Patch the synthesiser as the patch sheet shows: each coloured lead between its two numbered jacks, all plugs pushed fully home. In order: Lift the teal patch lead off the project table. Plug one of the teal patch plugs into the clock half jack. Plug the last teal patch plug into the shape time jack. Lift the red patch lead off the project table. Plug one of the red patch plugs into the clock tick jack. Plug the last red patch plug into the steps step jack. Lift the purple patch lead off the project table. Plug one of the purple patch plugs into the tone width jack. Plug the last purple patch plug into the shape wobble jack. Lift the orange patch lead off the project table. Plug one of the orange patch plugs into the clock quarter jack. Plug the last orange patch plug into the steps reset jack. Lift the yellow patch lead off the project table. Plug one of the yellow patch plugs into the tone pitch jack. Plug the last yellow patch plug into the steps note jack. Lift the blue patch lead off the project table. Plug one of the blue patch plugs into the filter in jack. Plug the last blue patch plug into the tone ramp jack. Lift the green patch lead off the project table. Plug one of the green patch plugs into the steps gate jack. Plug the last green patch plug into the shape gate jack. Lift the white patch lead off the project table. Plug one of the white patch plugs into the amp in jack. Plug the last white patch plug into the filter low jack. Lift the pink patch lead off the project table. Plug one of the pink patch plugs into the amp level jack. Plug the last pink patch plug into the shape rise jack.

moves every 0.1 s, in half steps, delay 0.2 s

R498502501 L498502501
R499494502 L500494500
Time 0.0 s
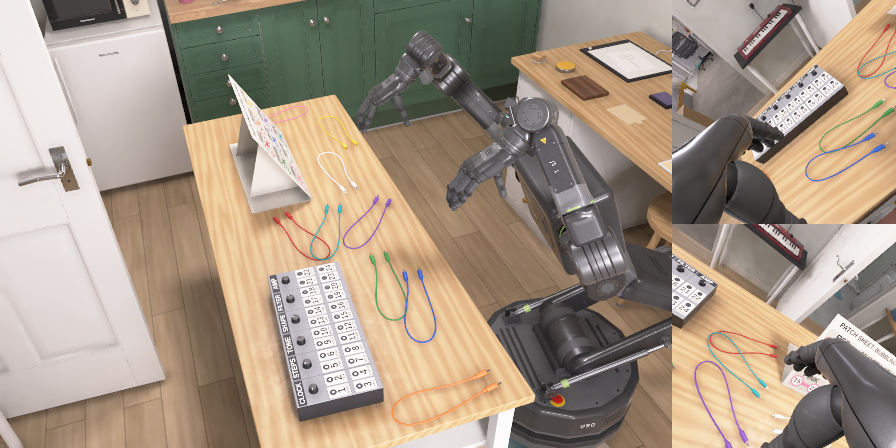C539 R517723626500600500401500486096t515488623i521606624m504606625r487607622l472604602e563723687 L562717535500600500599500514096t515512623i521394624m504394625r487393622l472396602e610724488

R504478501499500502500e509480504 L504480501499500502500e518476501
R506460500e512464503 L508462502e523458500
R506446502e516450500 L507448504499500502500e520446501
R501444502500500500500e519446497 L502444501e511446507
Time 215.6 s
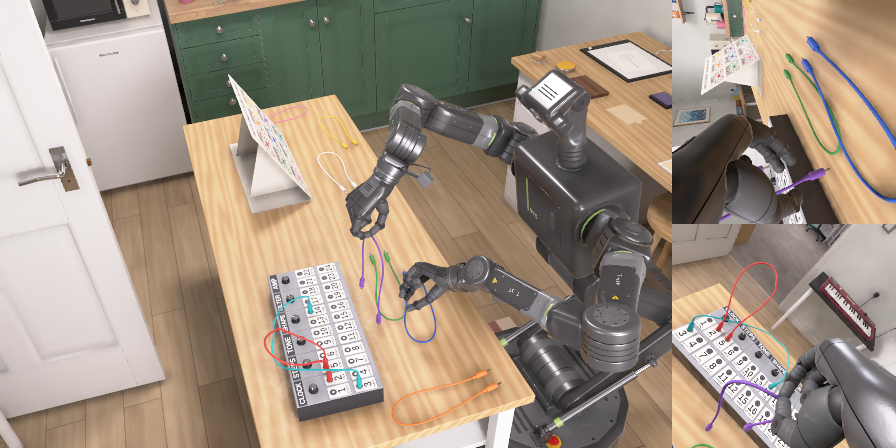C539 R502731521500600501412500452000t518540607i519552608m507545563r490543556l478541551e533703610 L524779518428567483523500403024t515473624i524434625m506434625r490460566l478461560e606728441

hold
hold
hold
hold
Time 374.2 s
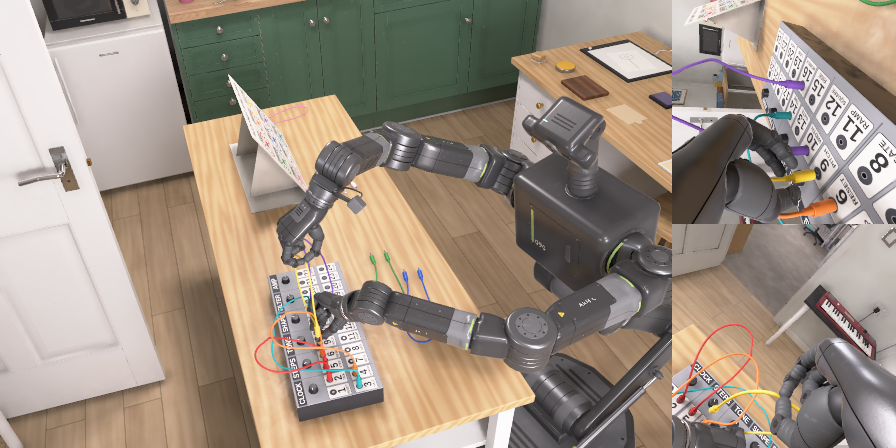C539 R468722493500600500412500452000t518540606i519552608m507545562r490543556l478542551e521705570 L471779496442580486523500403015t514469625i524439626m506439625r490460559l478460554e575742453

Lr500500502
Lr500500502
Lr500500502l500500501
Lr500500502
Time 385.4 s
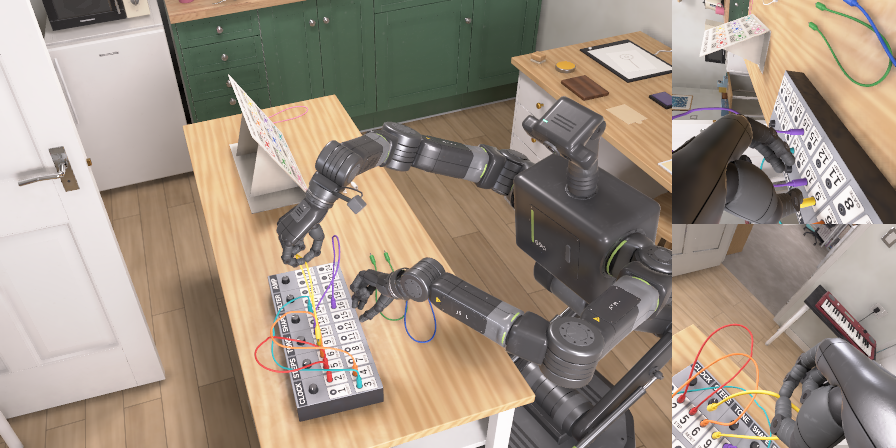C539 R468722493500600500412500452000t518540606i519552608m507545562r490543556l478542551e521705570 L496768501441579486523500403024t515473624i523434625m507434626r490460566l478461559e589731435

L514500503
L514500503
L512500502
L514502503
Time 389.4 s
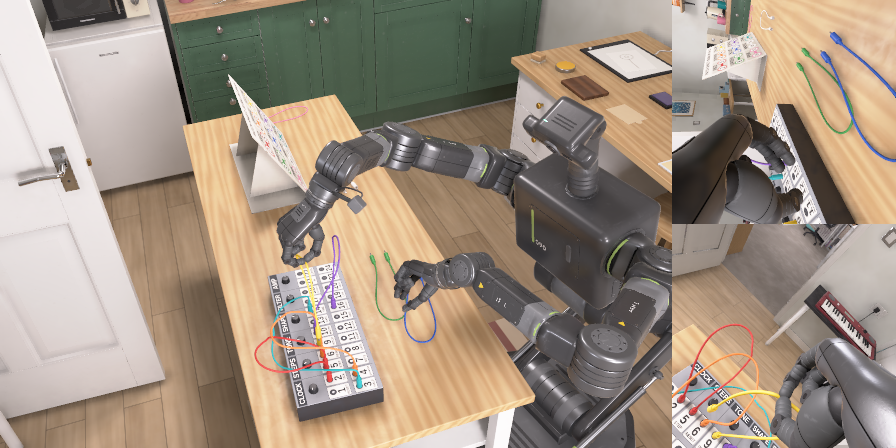C539 R468722493500600500412500452000t518539607i519552608m507545562r490543556l478542551e521705570 L520768507440579486523501403024t515473624i523434625m507434626r490460566l478461559e598727427

hold
hold
hold
R525498500 L522500498500500504500e514492491
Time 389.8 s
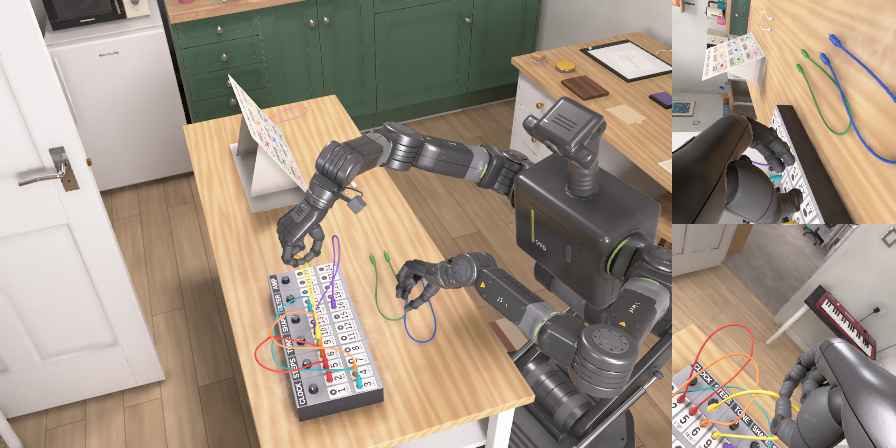C539 R468722493500600500412500452000t518539607i519552608m507545562r490543556l478542551e521705570 L521768508440579486523501403024t515473624i523434625m507434626r490460566l478461559e599727427

R551496498 L544500494499500506500
R575492495e504482522 L565500489497500510500
R590494496e506478523 L574502485496500512500
R593502500 L565512480495500513500
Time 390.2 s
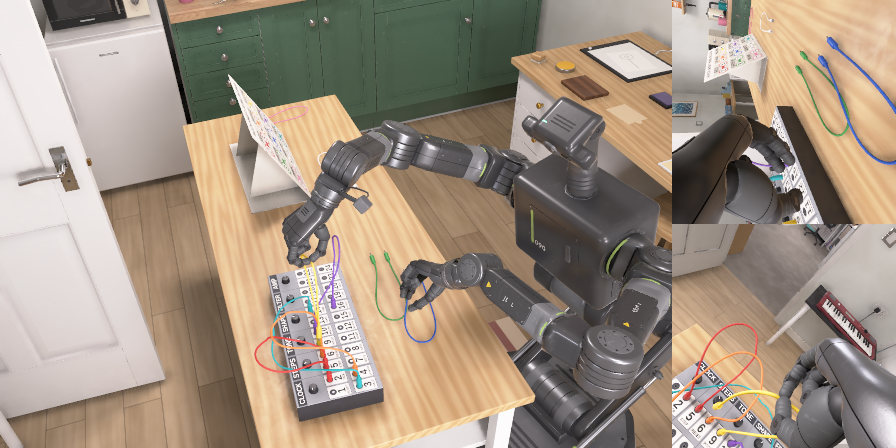C539 R472722492500600500412500452000t518539607i519552608m507545562r490543556l478542551e521705572 L525768507438577486523501403024t515473624i523434625m507434626r490460566l478461559e601726425

R588514506 L549526476496500512500
R577522509 L529536470497500510500
R572530513 L519542469497500510500
R568536516 L511538472
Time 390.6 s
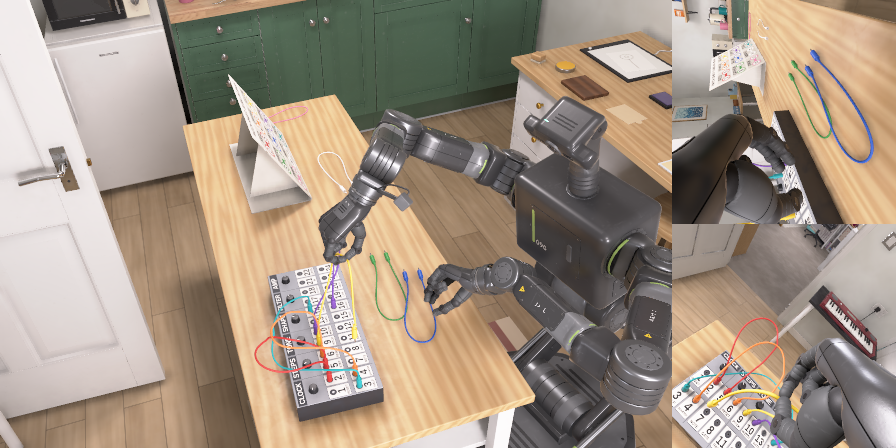C539 R493723493499600500412499452000t518539607i519552608m507545562r490543556l478542551e521702580 L538770502431571484523501403024t515473624i523434625m507434626r490460566l478461559e613732418

R564538516e499500520 L507530479498500504500
R556542514e499500515 L505520487
R551542511 L504514493499500502500
R544548510 L498510495
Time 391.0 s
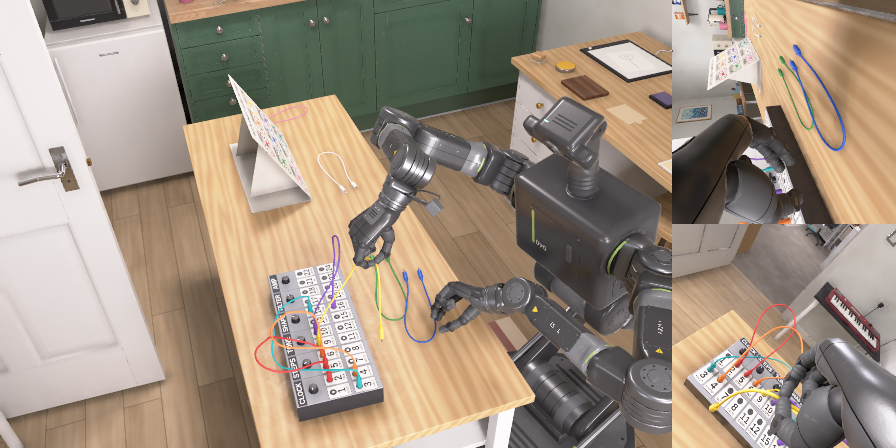C539 R505729495500600500412499452000t518539607i519552608m507545562r490543556l478542551e521703584 L540777497428568483523500403024t515473624i523434625m507434626r490460566l478461559e618737415

R534552509502500501500 L494510494
R518556505 L488506493
R504554502 L480504494
R491550500 L472502494
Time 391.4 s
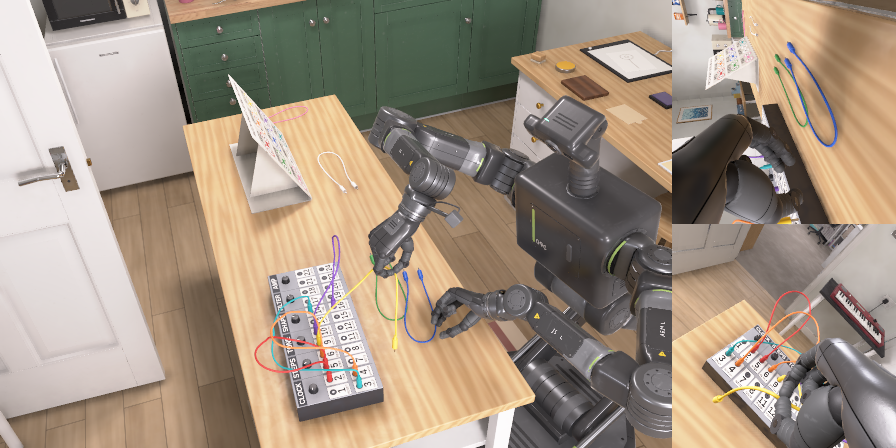C539 R514739497499600500412499452000t518540607i519552608m507545562r490543556l478542551e519705586 L540779495428567483523500403024t515473624i523434625m507434626r490460566l478461559e620738414

R483542498 L466500496
R481536497e494514503 L466500496
R483528498e495510504 L469502495
R489522499e496508503 L480502496
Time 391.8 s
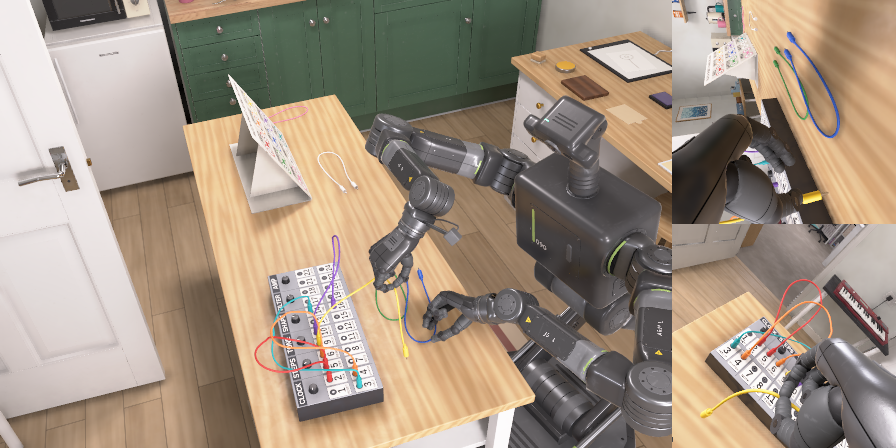C539 R512749497499600500412500452000t518539607i519552608m507545562r490543556l478542551e517710586 L534779494428567483523500403024t515473624i523434625m507434626r490460566l478461559e617737415

R496518500e498506499
R500516500
R502518501
R502510501
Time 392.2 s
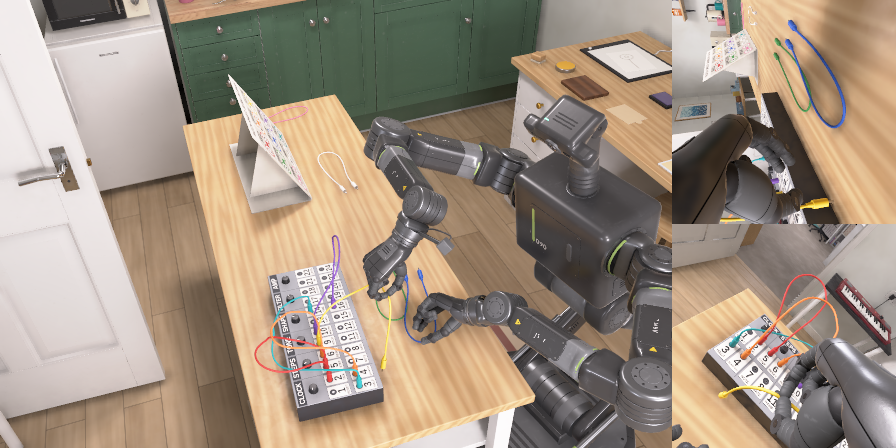C539 R509753496499600500412500452000t518539607i519552608m507545562r490543556l478542551e516712586 L529779493428567483523500403024t515473624i523434625m507434626r490460566l478461559e615737416

R501510503
R501506503
hold
hold
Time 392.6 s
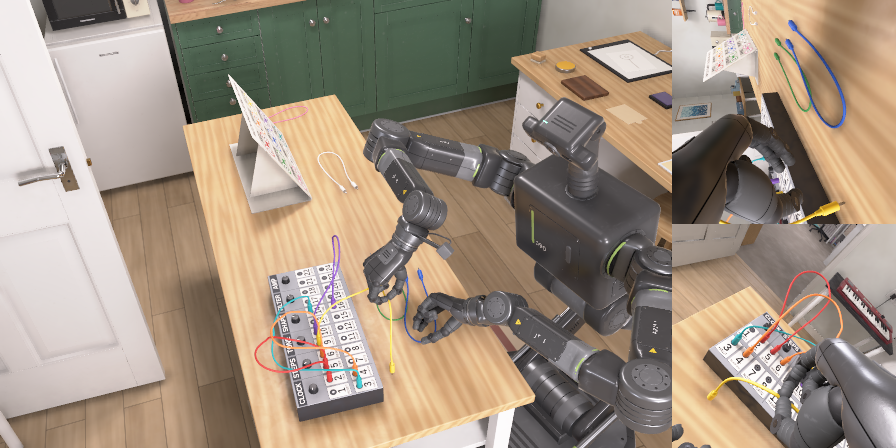C539 R509756496499600500412500452000t518539607i519552608m507545562r490543556l478542551e516713586 L530779493428567483523500403024t515473624i523434625m507434626r490460566l478461559e615737416

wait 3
L501502503
R499500502
hold
hold
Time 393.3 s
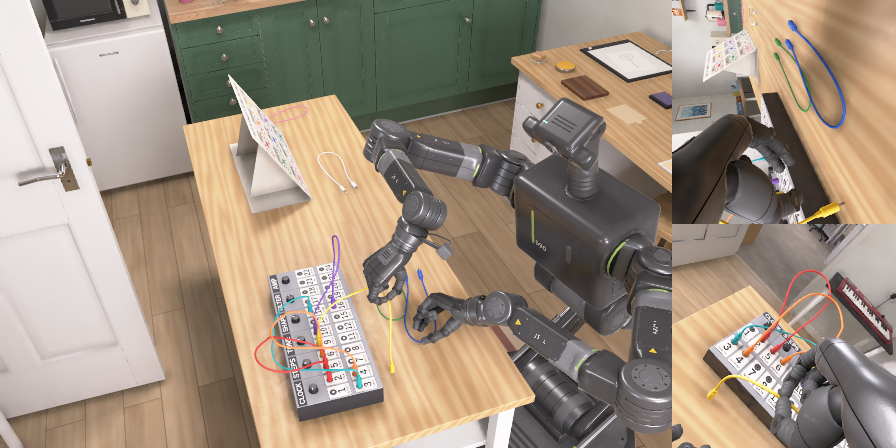C539 R509756496499600500412500452000t518539607i519552608m507545562r490543556l478542551e516713586 L530779493428567483523500403024t515473624i523434625m507434626r490460566l478461559e615737416

hold
hold
L489510492503500499500
L474520481504500497500
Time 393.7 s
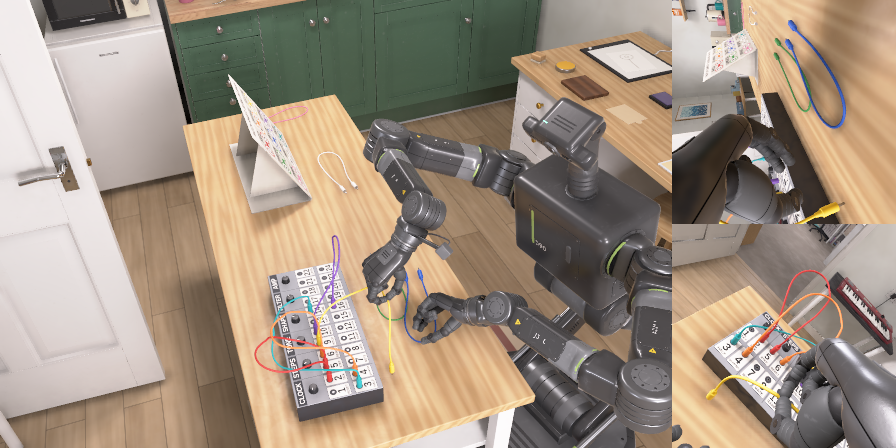C539 R509756497499600500412500452000t518539607i519552608m507545562r490543556l478542551e516713586 L530779493428567483523500403024t515473624i523434625m507434626r490460566l478461559e615737416

R502502501 L457530470505500496500e493490505
L450534467506500497500e486486509
L449536468506500497500
L455536474505500498500
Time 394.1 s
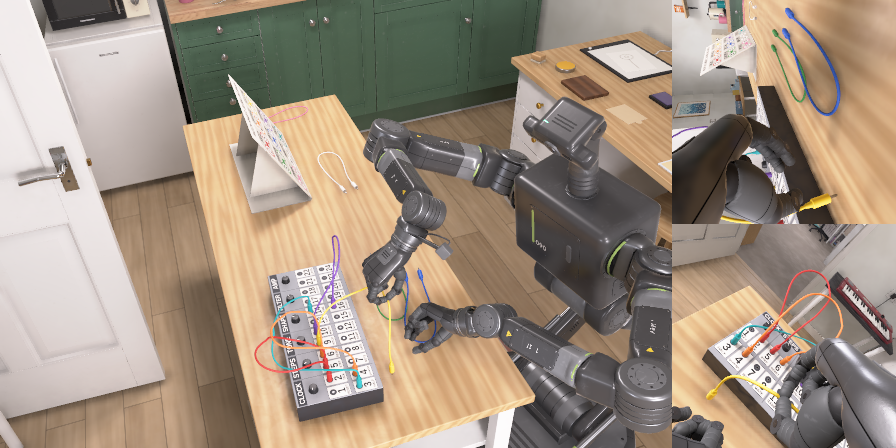C539 R509756496499600500412500452000t518539607i519552608m507545562r490543556l478542551e516713587 L523784488429569485523502403024t515473624i523434625m507434626r490460566l478461559e614737416

L464528483503500499500
L475526491
L483518498
L491514500
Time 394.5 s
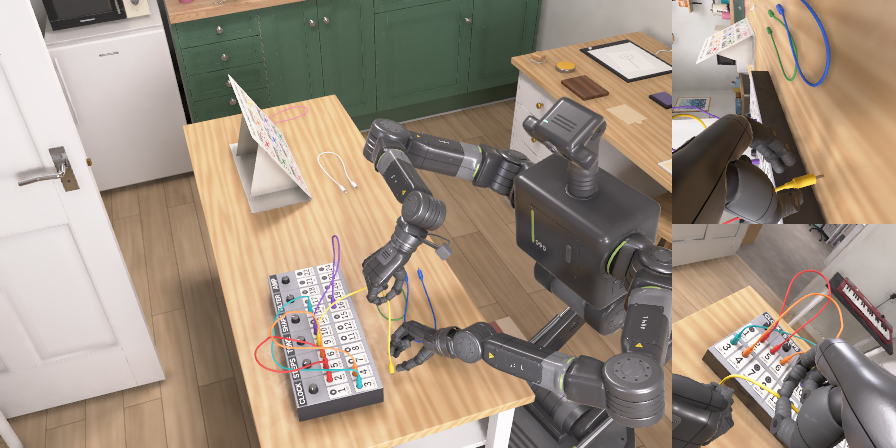C539 R509756496499600500412500452000t518539607i519552608m507545562r490543556l478542551e516713586 L514791483430571487523505403024t515473624i523434625m507434626r490460566l478461559e609736419

L496508503
L499504502
hold
hold
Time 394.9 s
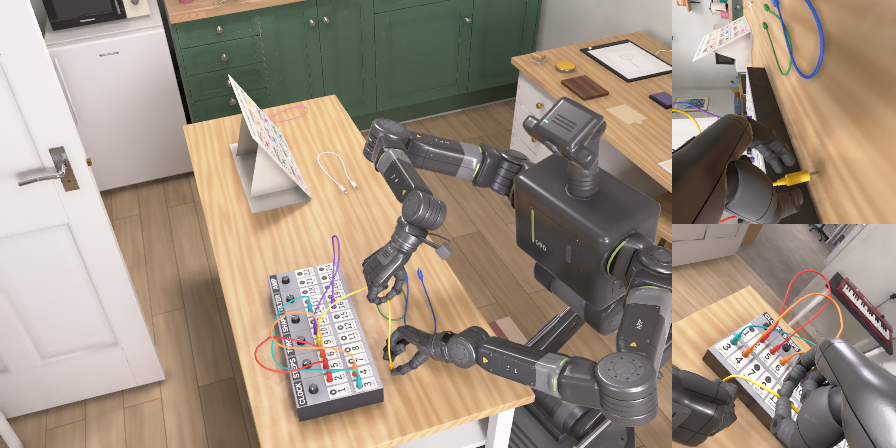C539 R509756497499600500412500452000t518539607i519552608m507545562r490543556l478542551e516713587 L512793483430571487523505403024t515473624i523434625m507434626r490460566l478461559e608736420

Lt500498500i500502500m500504500
Lt500496500i500504500m500506500
Lt500496500
Lt500496500i500504500m500506499
Lt500496500i500504500m500506499
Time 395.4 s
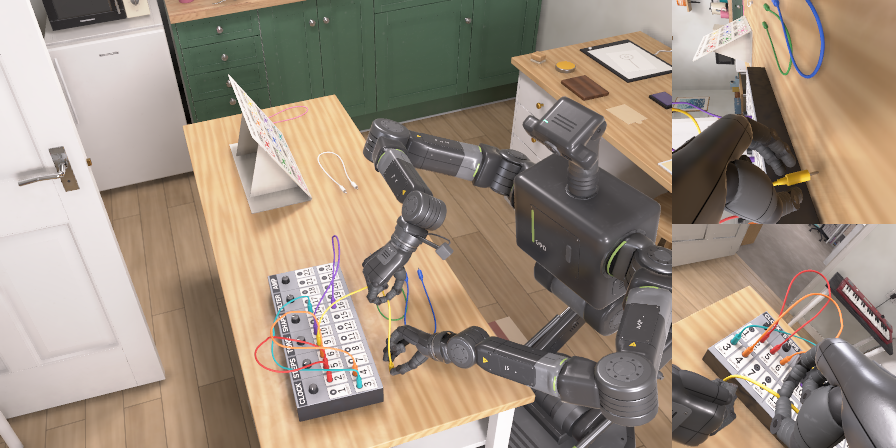C539 R509756497499600500412500452000t518539607i519552608m507545562r490543556l478542551e516713587 L512793483430571487523505403018t515470624i523436625m507438626r490460566l478461559e608736420

Lt500496500i500504500m500506500
Lt500496500i500504500m500505500
Lt500501500i500505500m499500500
Lt500501500
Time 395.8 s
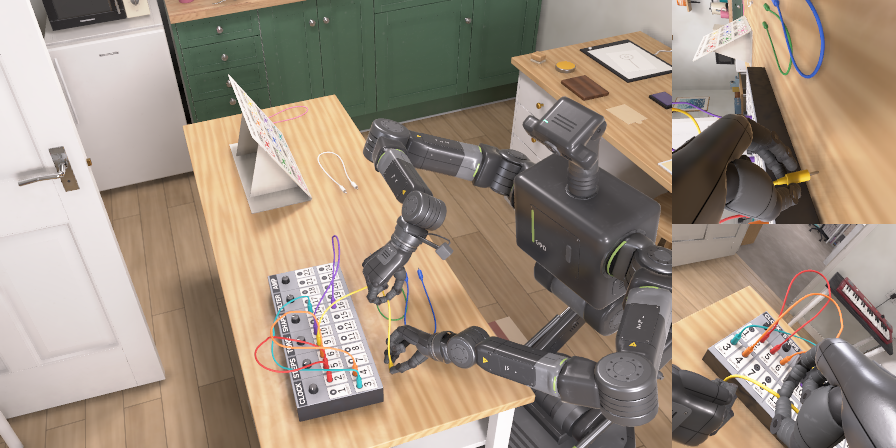C539 R509756497499600500412500452000t518539607i519552608m507545562r490543556l478542551e516713587 L512793483430571487523505403009t515467625i523441625m507444626r490460566l478461559e608736420

Li500505500
Lt500495499i500501500m500502500
Lt501490498i500502499m500504499r500500498l501500499
Lr500500497l501500497
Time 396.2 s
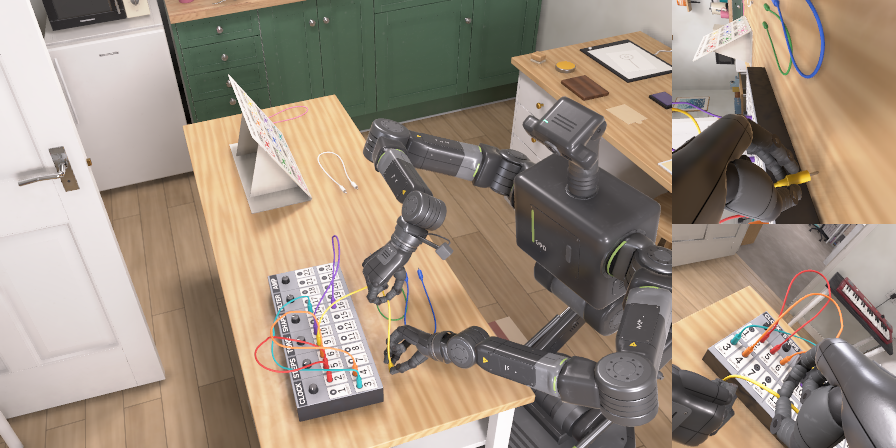C539 R509756497499600500412500452000t518539607i519552608m507545562r490543556l478542551e516713587 L512793483430571487523505403009t515468625i524445626m506444625r490460566l478461559e608736420

Li499503498
Lt501492497i499504498m500505497r500500497
Lt501491497r500500497l501500498
Ll501499498
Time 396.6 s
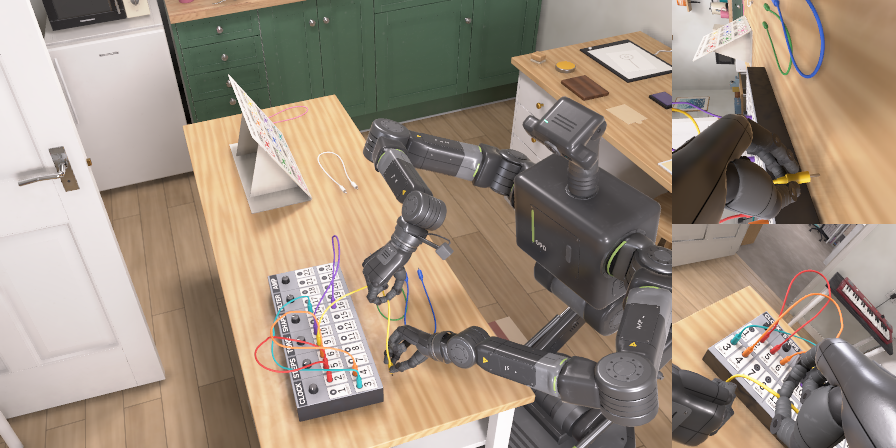C539 R509756497499600500412500452000t518539607i519552608m507545562r490543556l478542551e516713587 L512793483430571487523505403005t515465624i524444625m506445626r490460563l479461557e608736420

R499498502 L504498502r500500497l500499498
R489484499 L503478504501500503500l500500498
R478466495 L501452507r500499497l500500498
R462446491498500499500 L496428512502500505500
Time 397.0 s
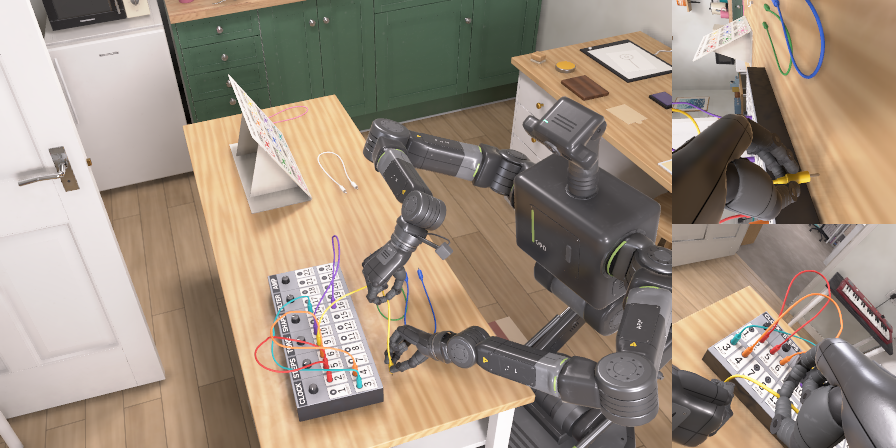C539 R509756497499600500412500452000t518539607i519552608m507545562r490543556l478542551e516713587 L512792483430571487523505403005t515465624i524445625m506445625r490460560l479460554e608736420

R448436491 L492416516502500508500
R432438491 L482418517502498508500i499504499r499499498l500499499
R422448490 L469432515501498507500
R411470484e503496468 L452456506502500505500
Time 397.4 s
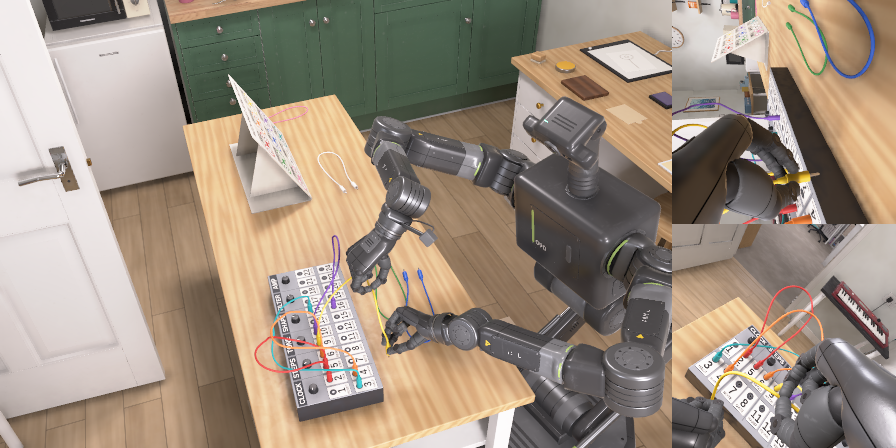C539 R497743494500600500412500452000t518539607i519552608m507545562r490543556l478542551e517710584 L510775485427567488523508403005t515465624i524444625m506445625r490459558l479460552e609729420

R407492480e503502461 L440478498502500505500t501490497i499505498r500499499l500499499
R404506476 L433494489t501489497m499505498
R408514476 L434506488503500504500r500498499
R437526482499500502500 L453522491t501488496m500506498
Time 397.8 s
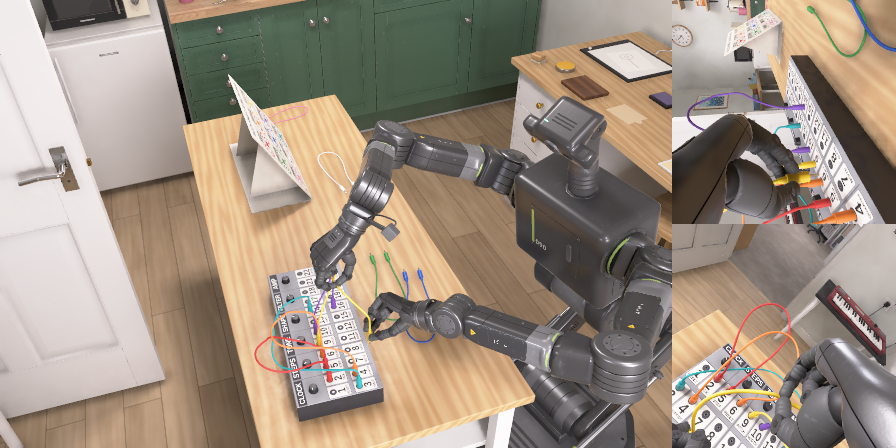C539 R480739490501600500412501452000t518539607i519552608m507545562r490543556l478542551e518710579 L499768485425565488523510403005t515465624i523445625m506445625r490458556l478459551e604726423

R466540491 L475536496t501487496i499506498m500506497
R488538498 L491534500498500504500m500507497e489514508
R499528502 L499526502e493506505
R504516502 L502514501
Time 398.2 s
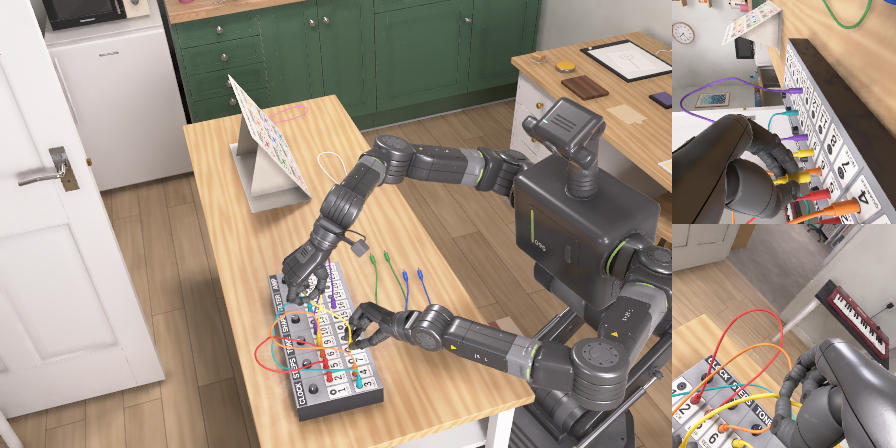C539 R468745487501600500412501452000t518539607i519552608m507545562r490543556l478542551e517714571 L490773483424564489523511403004t516464624i524445625m506445625r490457556l478458551e598734426

hold
hold
hold
hold
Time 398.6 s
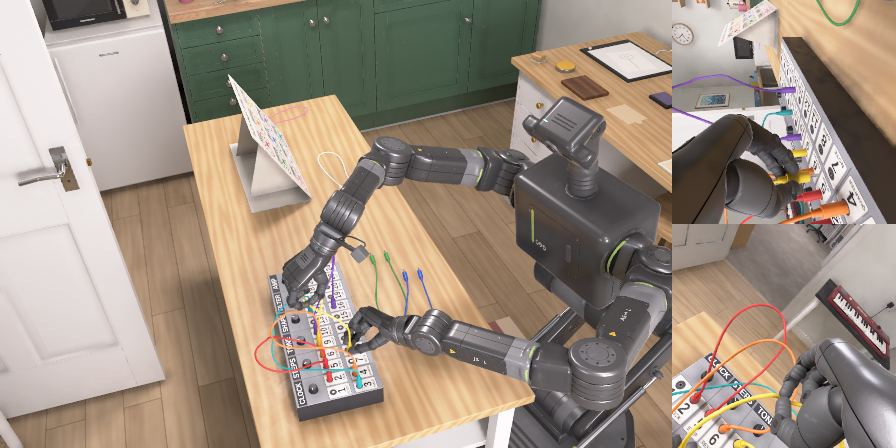C539 R468747487500600500412500452000t518539607i519552608m507545562r490543556l478542551e517716572 L490776483424564489523511403004t516464624i524445625m506445625r490457556l478458551e597735427

hold
hold
R503500499
hold
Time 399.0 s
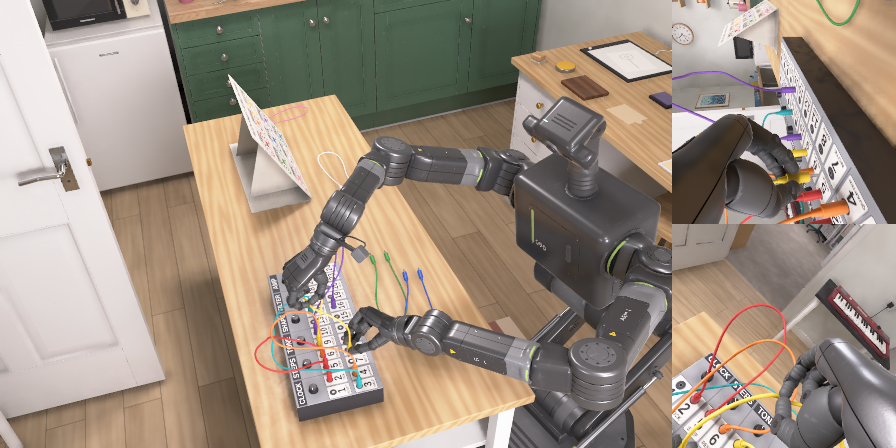C539 R468747487500600500412500452000t518539607i519552608m507545562r490543556l478542551e517716572 L490776483424564489523511403004t516464624i524445625m506445625r490457556l478458551e597735427

hold
hold
hold
hold
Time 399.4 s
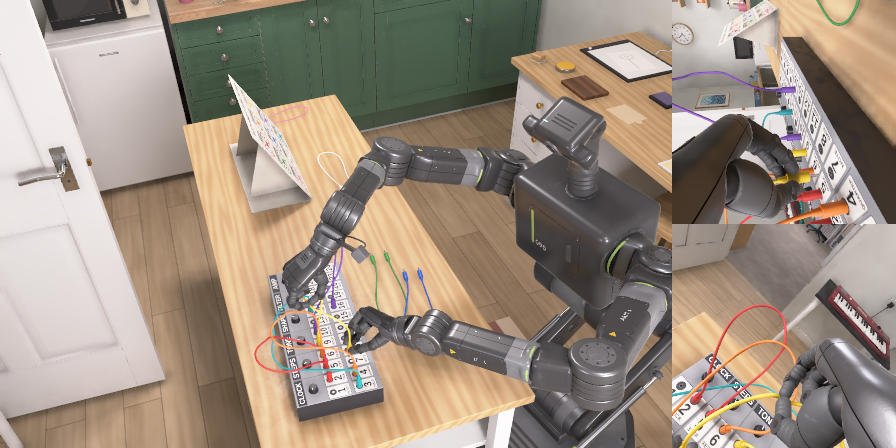C539 R468747486500600500412500452000t518539607i519552608m507545562r490543556l478542551e517716572 L490776483424564489523511403004t516464624i524445625m506445625r490457556l478458551e597735427

hold
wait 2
R504504502 L504502502
R504508502 L504504502
R504512500 L504506500503500499500
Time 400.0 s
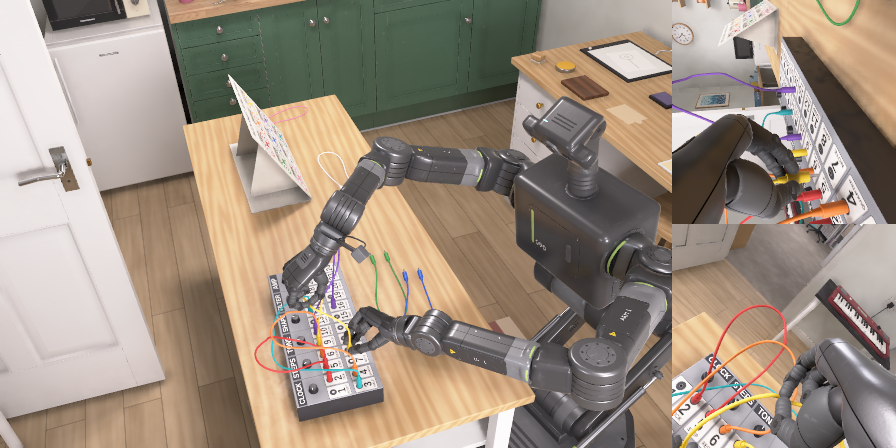C539 R468747486500600500412500452000t518539607i519552608m507545562r490543556l478542551e517716572 L490776483424564489523511403004t516464624i524445625m506445625r490457556l478458551e597735427

R504514500 L504508500
R504514500 L504508500502498501500
R504512502 L504508502
R504512502 L504510502502500501500
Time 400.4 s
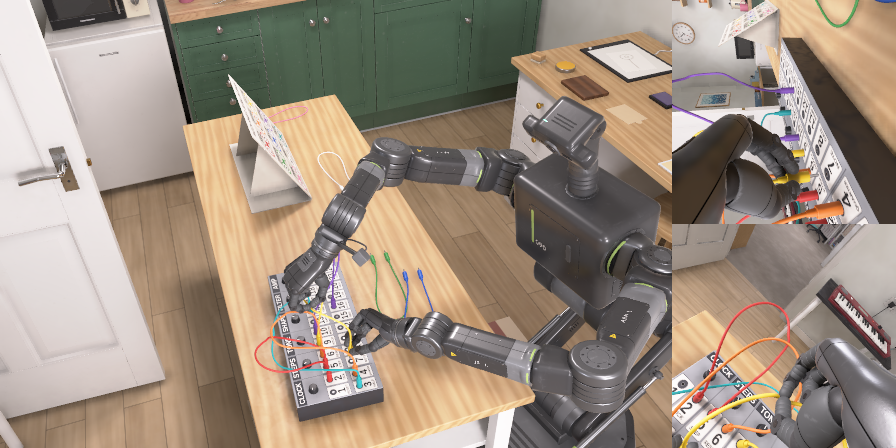C539 R469749486500600500412500452000t518539607i519552608m507545562r490543556l478542551e516717572 L490777483424564490523512403004t516464624i524445625m506445625r490457556l478458551e598736427

R502512501 L502512501
R502514501 L502512501
R502512501 L502510501
R502512501 L504512502
